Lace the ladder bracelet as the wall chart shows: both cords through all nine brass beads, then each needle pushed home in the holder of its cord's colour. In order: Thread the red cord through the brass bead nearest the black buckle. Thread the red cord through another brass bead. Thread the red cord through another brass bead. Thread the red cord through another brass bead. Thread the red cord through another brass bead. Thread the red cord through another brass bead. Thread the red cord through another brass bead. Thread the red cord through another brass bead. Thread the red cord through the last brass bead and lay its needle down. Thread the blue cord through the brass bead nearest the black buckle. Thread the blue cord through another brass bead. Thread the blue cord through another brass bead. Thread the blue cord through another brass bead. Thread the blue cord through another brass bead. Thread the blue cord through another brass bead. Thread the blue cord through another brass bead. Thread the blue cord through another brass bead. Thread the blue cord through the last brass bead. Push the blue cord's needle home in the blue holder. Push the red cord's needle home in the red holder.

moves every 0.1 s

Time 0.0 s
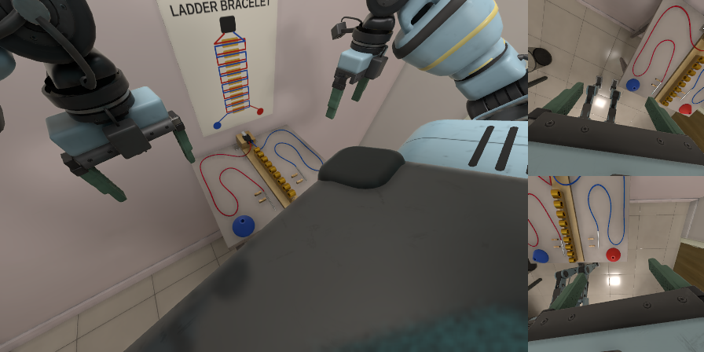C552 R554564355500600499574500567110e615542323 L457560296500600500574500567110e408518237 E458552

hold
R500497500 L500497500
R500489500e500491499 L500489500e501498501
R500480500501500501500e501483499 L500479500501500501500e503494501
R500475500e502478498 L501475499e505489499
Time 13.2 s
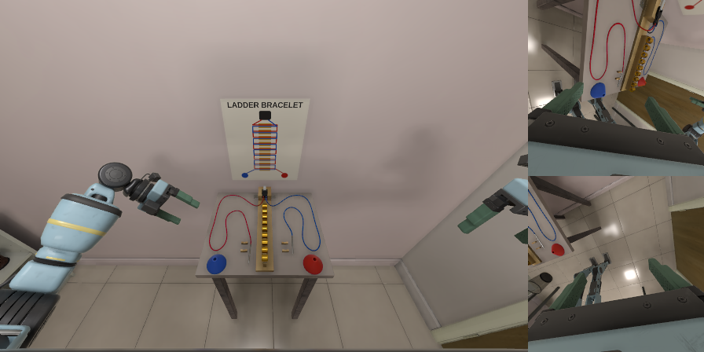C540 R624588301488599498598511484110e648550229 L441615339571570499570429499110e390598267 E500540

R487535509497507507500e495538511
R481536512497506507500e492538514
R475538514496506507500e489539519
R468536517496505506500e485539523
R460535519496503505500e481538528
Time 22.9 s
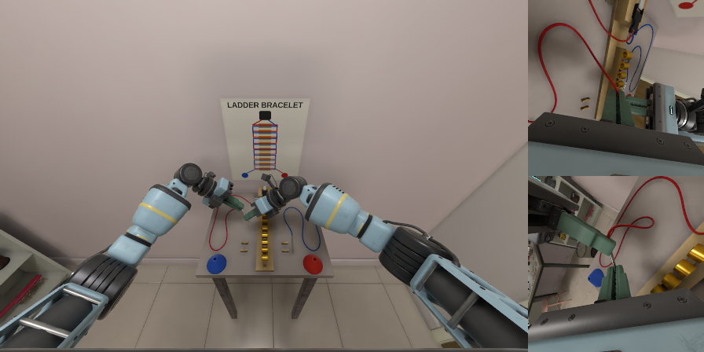C540 R485632346429571501551550570003e579590292 L482626355572570500570428499003e418601283 E500540

hold
hold
hold
hold
R502498500
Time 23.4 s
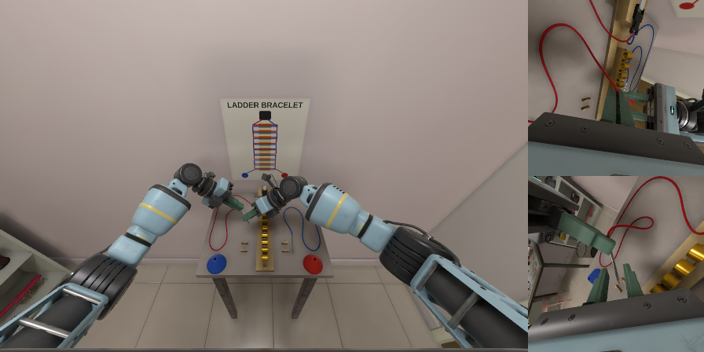C540 R485632346429571501551550570026e579590292 L482626355572570500570428499003e418601283 E500540

R505496500501499500500 L500500501498499500500
R511494504503497500500 L499501502495496500500
R516494509505495500500 L499503503492492500500
R521495515508491500500 L498505505487487500500
R525498519512487500500 L497508507482482500500
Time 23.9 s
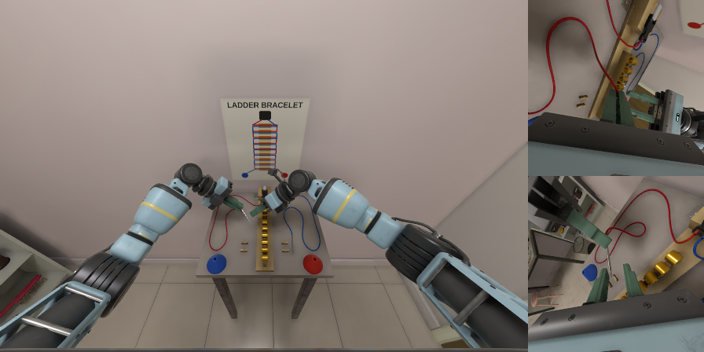C540 R494629351429571500542542580026e582588292 L481628357572570499568430522003e419600283 E500540

R527502524515484500500 L496509508479479501500
R527506526517483500500 L496510509477477501500
R524509525517484500500 L496511510476476501500
R521513521515485500500 L497512511476476500500
R517517517513487500500 L498512512476476500500
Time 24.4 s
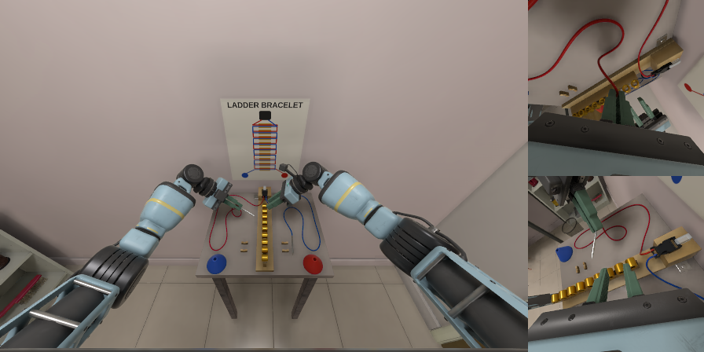C540 R507634363429570500516516597026e579586294 L479634362571570499547453575003e423598286 E500540

R514520513511489500500 L499514512477476501500
R511520510509491499500 L500515513477476501500
R510519508508493499500 L500514514477476500500
R508515507506494500500 L500513512480479500500
R505511505504496500500 L500511509484483501500
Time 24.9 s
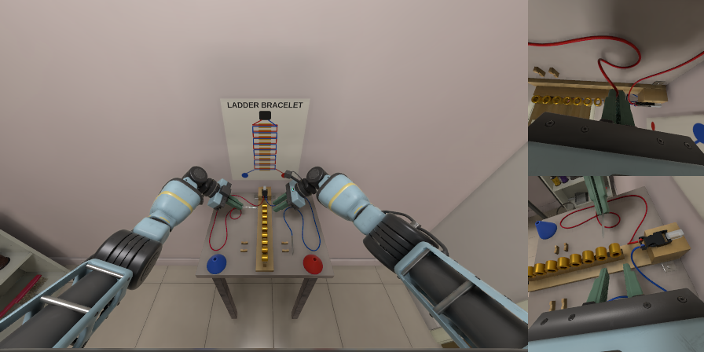C540 R512643368429571499501502600026e571584296 L479641368571570499510491599003e431592292 E500540

R502504502503498500500 L500507507489488501500
R501502500 L500504505493493500500
L500503502496497500500
L500501501499499500500
L500500500
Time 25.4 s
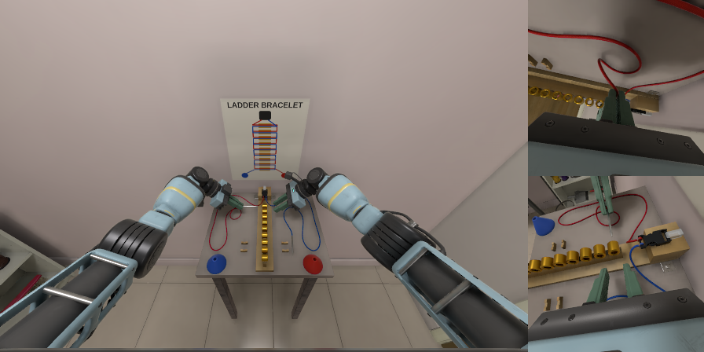C540 R513644368429571500500500600026e569584296 L480643370571571499501500600003e434587295 E500540

hold
hold
L501501499
R498500501 L503500499
R496500501 L506500500
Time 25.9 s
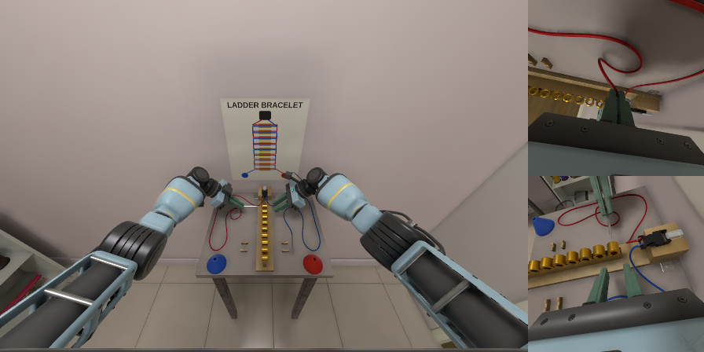C540 R512644369429571500500500600026e569584297 L480643370571571499501500600003e434588295 E500540

R495500500 L509499500
R495500500 L512499500
R496500500 L513500499
R497499501 L515500500
R498500501500500499500 L516500500
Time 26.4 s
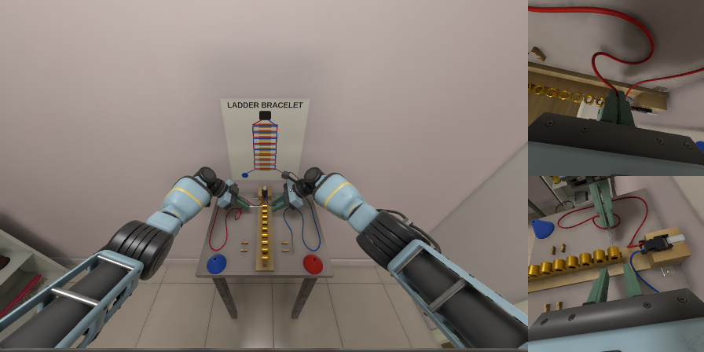C540 R510644369429571500500500600026e567583297 L488643370571571499501500600003e438587295 E500540

L517500500
L517500500
L516500500
L513499500
L510500500
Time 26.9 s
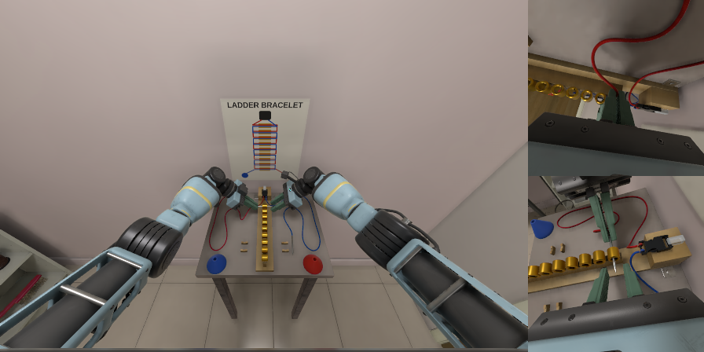C540 R510644369430571500500500600026e566583297 L496643369571571499501500600003e443586296 E500540

L506500501
L503500500
hold
hold
hold
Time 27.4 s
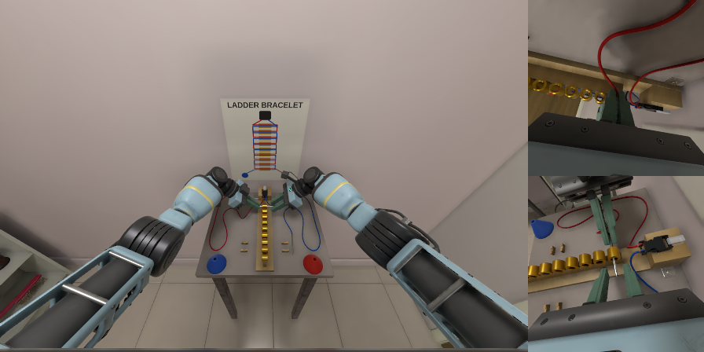C540 R510644369430571500500500600026e566583297 L497643369571571499501500600003e444585296 E500540

hold
R500500500500500500474
hold
hold
hold
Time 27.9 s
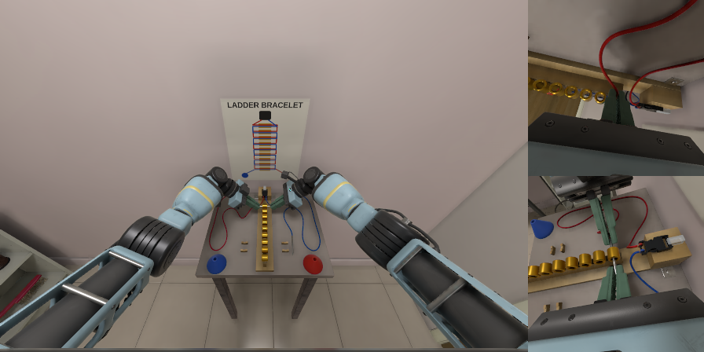C540 R510644369430571500500500600004e566583297 L497643369571571499501500600003e444585296 E500540

hold
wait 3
L500500500500500500522
hold
hold
hold
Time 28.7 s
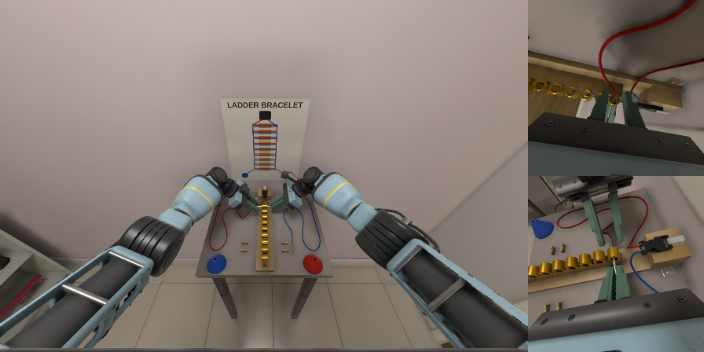C540 R510644369430571500500500600003e566583297 L497643369571571499501500600025e444585296 E500540

R502500500 L499499500
R507500500 L498497500
R515500499 L496493500
R525500499 L493488499
R535498497500501499500 L488483497501501500500
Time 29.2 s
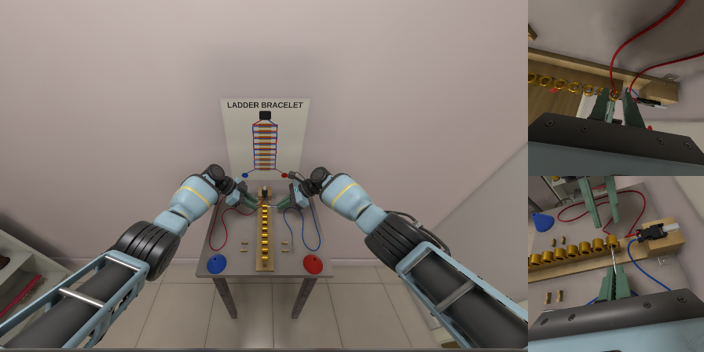C540 R518644368430571500500500600003e571584296 L494639369571571499501500600025e441588295 E500540

R545495494500501497500e545504491 L485481494503504500500
R553493489499501495500e552501488 L482481491505506500500
R557490485498502493500e554498484 L482483489506506499500e474514490
R559488481498502491500e553495480 L484486489506506499500
R560486480498502491500e549490479 L489490492505505500500
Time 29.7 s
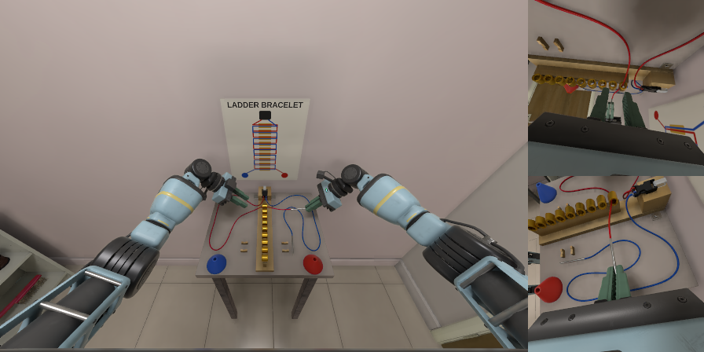C540 R548639361440580501504502600003e599584288 L485630364571571500511490599025e429595290 E500540

R561486480498502490500e545487479 L493494495503503500500
R561487479498502490500e541486478
R561486479498502490500e538484478
R560485480498502490500
R560487479498502490500
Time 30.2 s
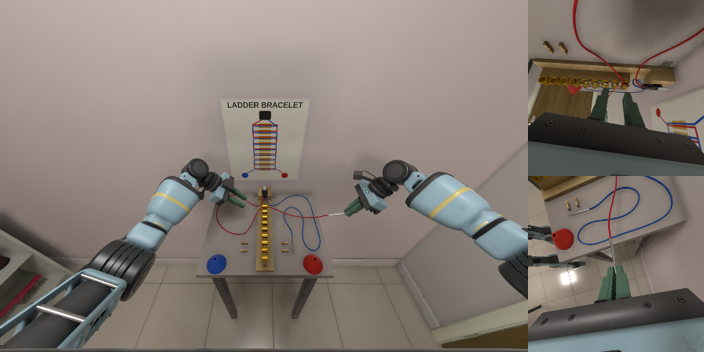C540 R581631350456590500509504600003e621576276 L484629363571571499513488599025e427596289 E500540

R560486480498502490500
R561486479498502490500
R561485480498503490500
R561485480498503490500
R560485480498502490500e517481481
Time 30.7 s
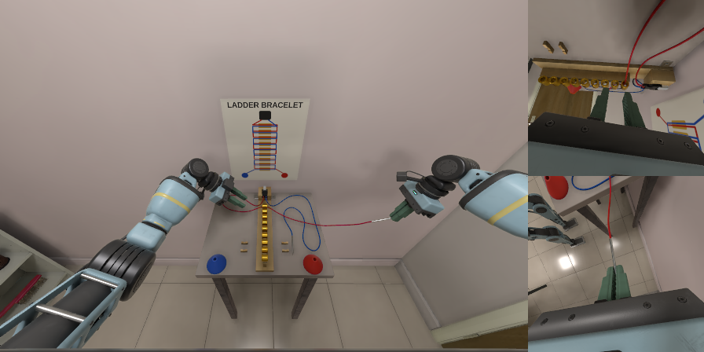C540 R614623338473596499515505599003e634568263 L484629363571570499513488599025e427596289 E500540

R561486479498502490500e516481480
R561486479498503490500
R561486479498503490500
R560485479498502490500
R561485479498502490500
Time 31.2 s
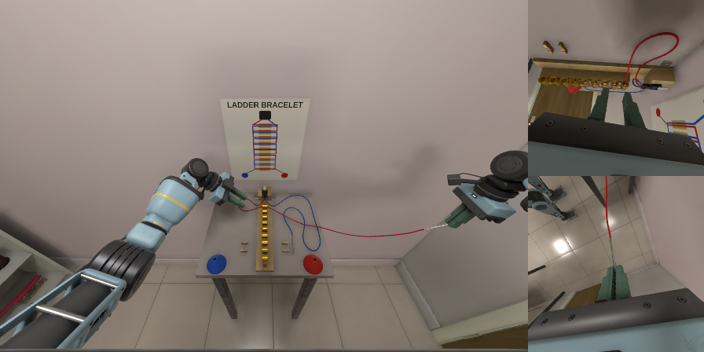C540 R648615327492600496520506598003e641559253 L484629363571571499513488599025e427596289 E500540

R560485480499503490500
R561485479498503489500
R561485479498502489500
R560485480498502490500
R556487481499502491500
